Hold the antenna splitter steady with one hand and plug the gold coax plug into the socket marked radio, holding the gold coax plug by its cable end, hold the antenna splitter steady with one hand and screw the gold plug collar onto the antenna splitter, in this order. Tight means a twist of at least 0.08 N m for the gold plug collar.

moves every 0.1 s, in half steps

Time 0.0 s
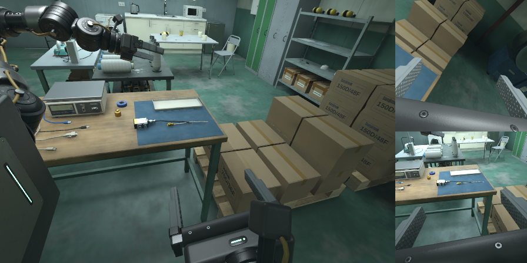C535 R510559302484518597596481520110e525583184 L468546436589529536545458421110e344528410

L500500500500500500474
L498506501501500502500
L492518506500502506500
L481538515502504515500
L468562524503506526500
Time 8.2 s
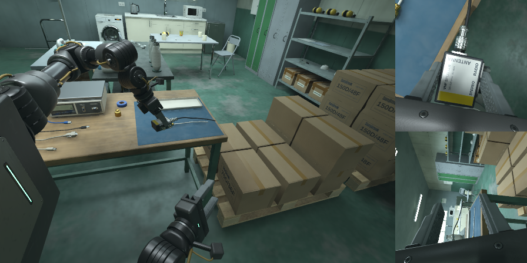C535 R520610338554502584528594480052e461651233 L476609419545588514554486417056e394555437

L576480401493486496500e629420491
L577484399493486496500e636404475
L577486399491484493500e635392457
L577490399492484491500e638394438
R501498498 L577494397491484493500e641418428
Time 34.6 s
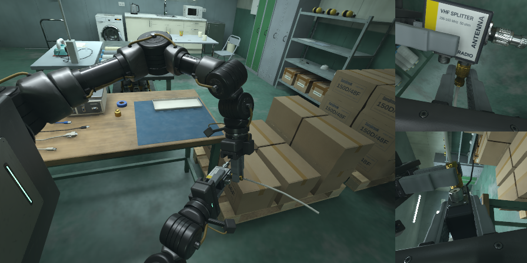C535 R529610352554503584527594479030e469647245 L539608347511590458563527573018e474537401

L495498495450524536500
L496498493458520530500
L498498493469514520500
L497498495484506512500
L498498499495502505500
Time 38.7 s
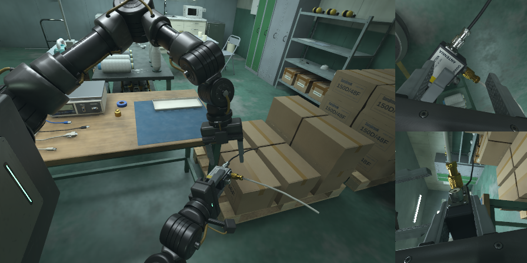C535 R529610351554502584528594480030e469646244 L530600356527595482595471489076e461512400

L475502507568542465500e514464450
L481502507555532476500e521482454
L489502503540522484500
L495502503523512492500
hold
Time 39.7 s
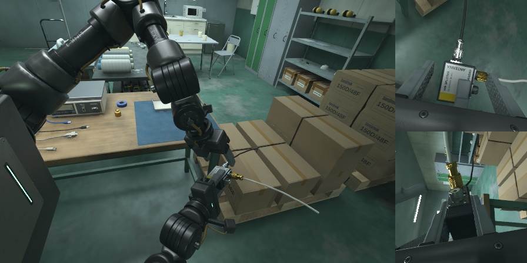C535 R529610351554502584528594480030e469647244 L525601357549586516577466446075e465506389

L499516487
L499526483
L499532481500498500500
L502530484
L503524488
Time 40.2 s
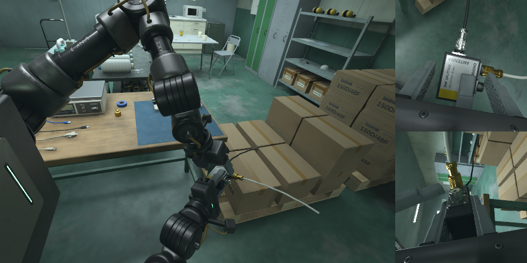C535 R529610351554502584527594480030e469647244 L526607354549586516577466446072e470509386

L504518495
L502512499
hold
hold
L501500498
L501500498500500500460
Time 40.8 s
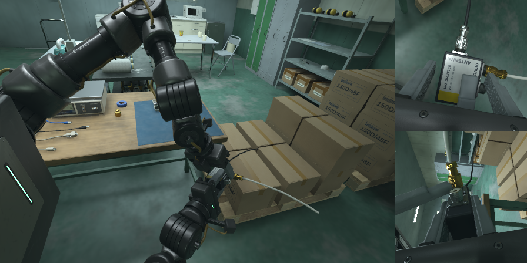C535 R529610351554502584528594480030e469647244 L526609353549586516577466446072e472511385

L500500500500500500460
L500500500500500500460
L498500499500500500460
L498500499500500500490
L498498499500500500490
L500498500500500500490
hold
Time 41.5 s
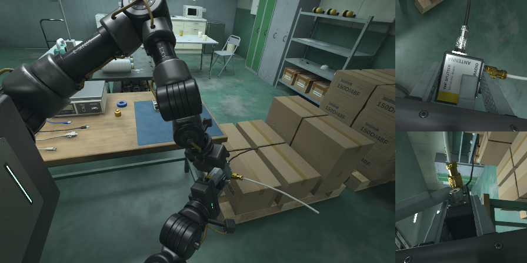C535 R529610351554502584528594480030e469647244 L526609353549586516577466446056e472511385

hold
hold
hold
R498498499500500500524
hold
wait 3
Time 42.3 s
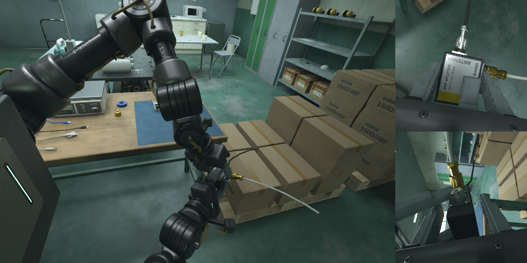C535 R529610352554502584528594480054e469647245 L526610353549586516577466446056e472511385

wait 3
R499500498
R497500495 L501498502
R490500485 L506500508
R482500470 L512500518
R474500451 L512498532e490520537
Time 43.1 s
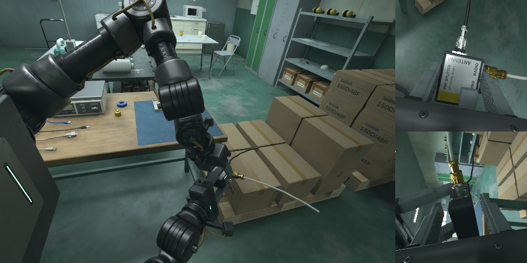C535 R527610349554502584527594480054e467648242 L528610355549586516577466446056e472512387

R473498434 L509494548502502501500e478524554
R476498423 L493492562504506501500
R485498413 L468488574506510502500
R493498407 L446484580506512502500e426508585
R498498404 L429482588507514504500e410518597
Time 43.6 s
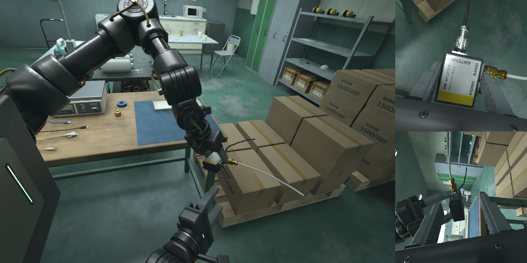C535 R522610329554502584527594480054e465651225 L524608370549586516574469441056e461516403

R499498408 L420484591509516507500
R503498418 L417488595509516507500
R502498436 L415494592509516507500e381544589
R501498454 L415496592507516504500
R501500475 L415500594509516505500
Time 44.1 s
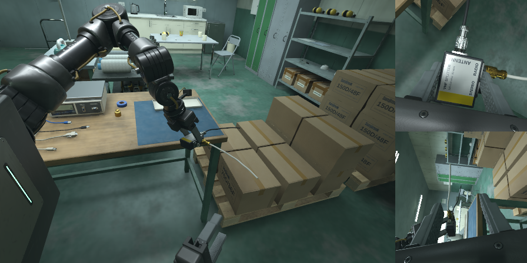C535 R522609312554502584527594480054e468650204 L506605391546587515567476430056e433525426

R501500490 L417502595509516505500
L417506593509516507500
L420508591507516506500
L420512591507516504500
L417516593509516505500
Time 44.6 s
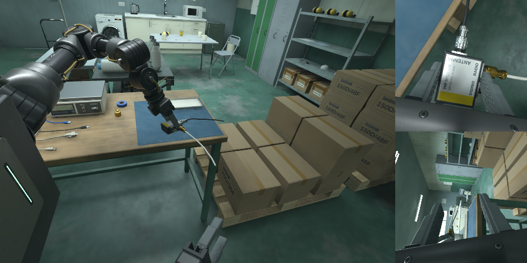C535 R523609310554502584527594480054e468649202 L483607416545588514556484419056e400543436

L418520591509516505500
L418524591509516507500
L420528590507516504500
L420532590507516504500
L420534590507516504500e426548477
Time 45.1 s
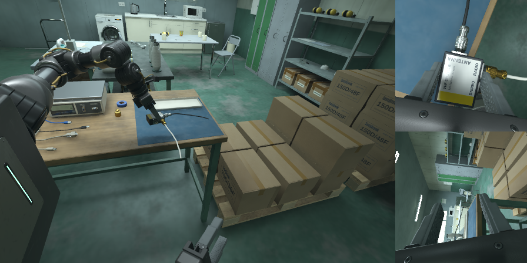C535 R523609310554502584527594480054e468649202 L463614439543589513544491411056e375565434

L420536590509514507500e432524474
L420538590509514507500e435508473
L426540585509514505500e443496475
R498500499 L435548573507514504500e457488482
L451556557505510504500e474496488
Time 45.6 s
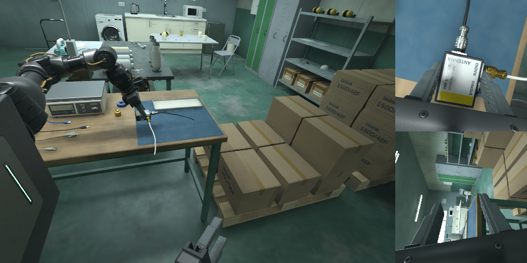C535 R522609310554502584528594480054e468649202 L444625460540591513533498406056e361567428

L471558537504506501500
L486558519
L496550505
L500538500
L502522499
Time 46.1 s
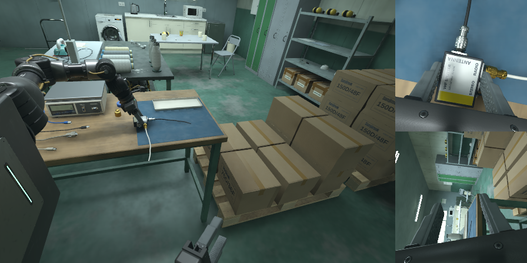C535 R522609310554502584528594480054e468649202 L440637465540591513530500405056e359567427

L502512499
hold
hold
hold
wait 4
L501498498500502500524
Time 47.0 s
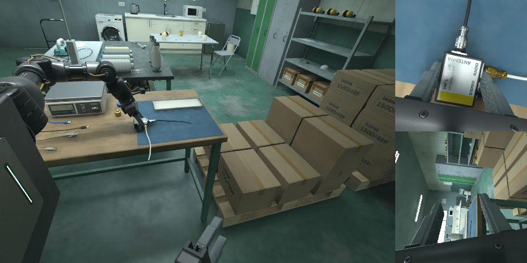C535 R522609310554502584527594480054e468649203 L440640465540591513531500405056e359567427

hold
hold
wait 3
L500500500
hold
L500498500
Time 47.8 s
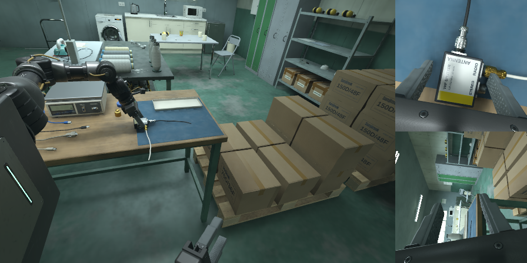C535 R522609310554502584528594480054e468649203 L440640465540591513530500405080e359567427

L500494500
L498484499
L495472496
L491456495
L487436494
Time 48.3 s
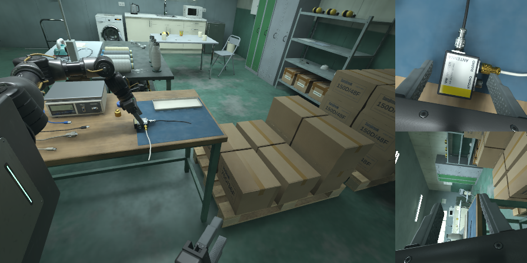C535 R522609310554502584528594480054e468649203 L439634464540591513530500405080e358567427

L481420494
L477408493e485472494
L475406493e484460491
L477414491e487456494
L481430493e491466495
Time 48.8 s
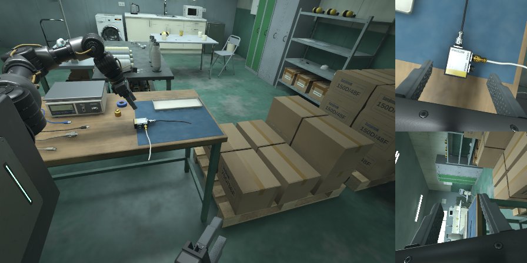C535 R522609310554502584528594480054e468649202 L434613463541590513530500405080e354561425

L489452495e497474497
L495474496e496486499
L496490499e498494499
hold
hold
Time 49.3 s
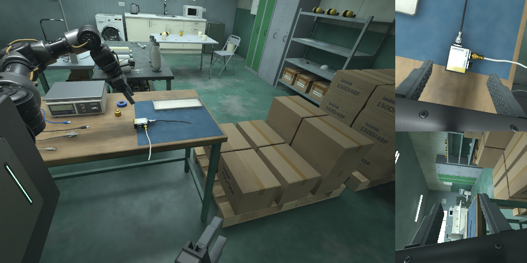C535 R522609310554502584528594480054e468649203 L432607462540591513530500404080e354557424

hold
hold
hold
hold
hold
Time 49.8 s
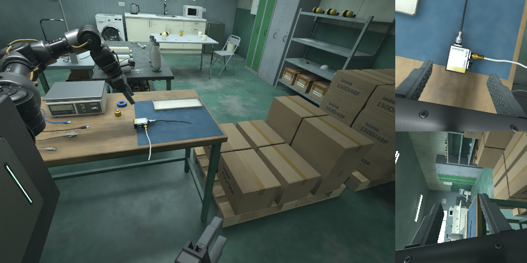C535 R522609310554502584528594480054e468649203 L432607462540591513530500405080e354557424

hold
hold
hold
hold
hold
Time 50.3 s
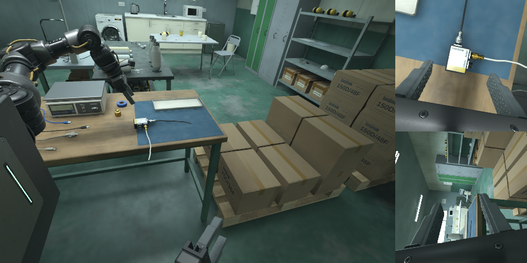C535 R522609310554502584528594480054e468649203 L432607462540591513530500405080e354557424

done
